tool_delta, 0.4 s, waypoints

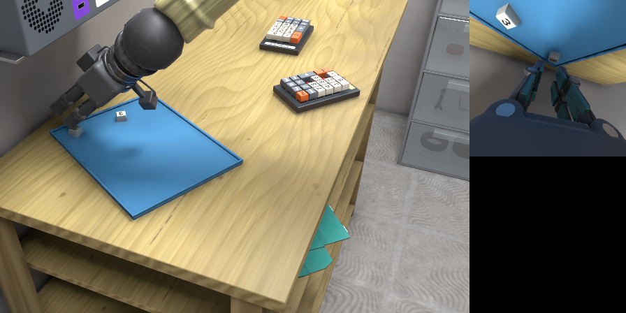R -270 480 759, -68 68 28, -37 1 -93, 25. Camera 539, 1 61 79, 100 -1 0

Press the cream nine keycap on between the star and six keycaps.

R497499503498499500500
